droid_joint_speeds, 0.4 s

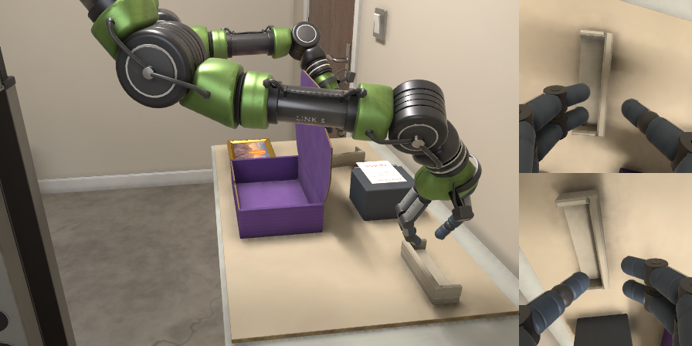R joints 15 30 56 26 -51 161, 694 -312 977, 0 26 -97, -100 3 1, 27, tips 0 -23 146, 12 22 147, -12 22 147. L joints 3 21 70 40 -72 84, 676 193 979, 31 6 -95, 18 -98 0, 27, tips 0 23 146, 12 -22 147, -12 -22 147. Torso joints 821. Base. Camera 357 -931 1389, 9 90 -42, 99 -11 -2

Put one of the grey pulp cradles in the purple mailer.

[0.00, 0.00, 0.00, 0.00, 0.00, 0.00, 0.78, 0.000, 0.000, 0.000, 0.000, 0.000, 0.000, 0.000, 0.000, 0.000, 0.00, 0.10, -0.40, 0.09, 0.23, -0.21, 0.78, 0.000, 0.000, 0.000, 0.000, 0.000, 0.000, 0.000, 0.000, 0.000, 0.000, 0.000, 0.000, 0.000]
